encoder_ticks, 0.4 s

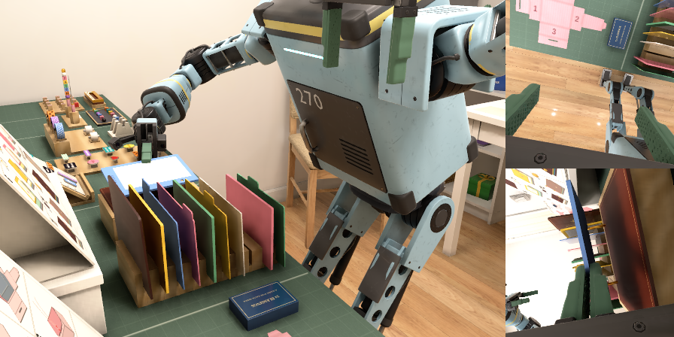R joints 64 69 -68 111 -8 29 -27, 459 -186 115, 34 93 -13, 0 -14 -99, 4. L joints 20 118 38 117 -49 102 -138, 329 354 402, 0 0 -100, 0 -100 0, 110. Torso joints 424. Base. Camera 738 810 506, -45 -81 -38, -87 49 0
2775,2835,1271,3305,1956,2381,1743,4,2278,3390,2476,3383,1486,3209,483,110,424,0,0,2048

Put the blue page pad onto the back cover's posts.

2767,2822,1263,3290,1939,2377,1730,0,2278,3390,2476,3383,1486,3209,483,110,424,0,0,2048
